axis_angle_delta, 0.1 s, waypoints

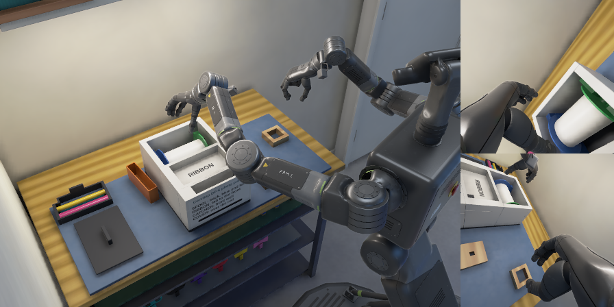R 496 -167 290, 3 -1 -100, 90 43 2, 32, tips 15 23 124, 24 71 126, 7 70 126, -10 40 66, -22 39 60. L 717 163 256, 10 39 -91, -97 24 0, 93, tips 15 7 124, 22 -101 125, 4 -101 125, -12 -101 122, -28 -100 104. Base. Camera -232 917 1222, 51 -53 -68, -73 -69 -1

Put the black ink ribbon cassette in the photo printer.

right position: 0.0 0.2 0.0; rotation: -0.99 0.10 0.06 0.1; gripper: 3.3; thumb: 0.0 0.0 0.0; index: 0.0 0.0 0.0; middle: 0.0 0.0 0.0; ring: 0.0 0.0 0.0; little: 0.0 0.0 0.0
left position: 0.0 0.2 0.0; rotation: -1.00 -0.05 0.00 0.1; gripper: 9.4; thumb: 0.0 0.0 0.0; index: 0.0 0.1 0.0; middle: 0.1 0.0 0.1; ring: 0.0 0.0 0.0; little: 0.0 0.0 0.0
base: 0.8 3.3 -1.4
